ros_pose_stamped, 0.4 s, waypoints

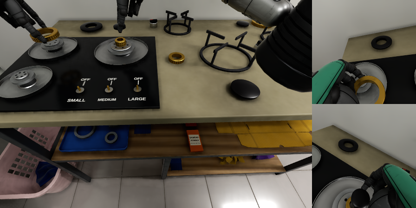R 732 103 102, -7 33 -94, 98 19 0, 22, tips 15 20 125, 15 69 125, 6 45 63, -10 43 55, -22 42 51. L 683 331 98, 13 -32 -94, -93 -38 0, 47, tips 15 -5 124, 15 -89 125, 6 -45 63, -10 -43 56, -22 -42 51. Base. Camera 240 -2 286, 64 -2 -77, -2 -100 1
right_pose: {position: {x: 0.7324, y: 0.1033, z: 0.1021}, orientation: {x: -0.626, y: -0.760, z: -0.109, w: 0.134}}
right_gripper: {position: 0.0223}
right_thumb: {thumb_x: 0.0154, thumb_y: 0.0195, thumb_z: 0.1247}
right_index: {index_x: 0.0152, index_y: 0.0689, index_z: 0.1254}
right_middle: {middle_x: 0.0064, middle_y: 0.0448, middle_z: 0.0627}
right_ring: {ring_x: -0.0101, ring_y: 0.0433, ring_z: 0.0555}
right_little: {little_x: -0.0218, little_y: 0.0419, little_z: 0.0506}
left_pose: {position: {x: 0.6832, y: 0.3312, z: 0.0978}, orientation: {x: 0.817, y: -0.550, z: 0.145, w: 0.098}}
left_gripper: {position: 0.0470}
left_thumb: {thumb_x: 0.0154, thumb_y: -0.0050, thumb_z: 0.1245}
left_index: {index_x: 0.0148, index_y: -0.0892, index_z: 0.1255}
left_middle: {middle_x: 0.0063, middle_y: -0.0447, middle_z: 0.0628}
left_ring: {ring_x: -0.0105, ring_y: -0.0428, ring_z: 0.0562}
left_little: {little_x: -0.0219, little_y: -0.0417, little_z: 0.0513}
base: {forward: 0.0000, left: 0.0000, turn_left: 0.000}

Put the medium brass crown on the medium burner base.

right_pose: {position: {x: 0.7276, y: 0.1082, z: 0.0769}, orientation: {x: -0.626, y: -0.760, z: -0.109, w: 0.134}}
right_gripper: {position: 0.0074}
right_thumb: {thumb_x: 0.0157, thumb_y: 0.0303, thumb_z: 0.1234}
right_index: {index_x: 0.0165, index_y: 0.0584, index_z: 0.1231}
right_middle: {middle_x: 0.0064, middle_y: 0.0448, middle_z: 0.0626}
right_ring: {ring_x: -0.0102, ring_y: 0.0430, ring_z: 0.0555}
right_little: {little_x: -0.0212, little_y: 0.0414, little_z: 0.0509}
left_pose: {position: {x: 0.6829, y: 0.3310, z: 0.0986}, orientation: {x: 0.817, y: -0.550, z: 0.145, w: 0.097}}
left_gripper: {position: 0.0318}
left_thumb: {thumb_x: 0.0175, thumb_y: -0.0284, thumb_z: 0.1233}
left_index: {index_x: 0.0162, index_y: -0.0663, index_z: 0.1237}
left_middle: {middle_x: 0.0063, middle_y: -0.0448, middle_z: 0.0628}
left_ring: {ring_x: -0.0107, ring_y: -0.0431, ring_z: 0.0561}
left_little: {little_x: -0.0215, little_y: -0.0417, little_z: 0.0513}
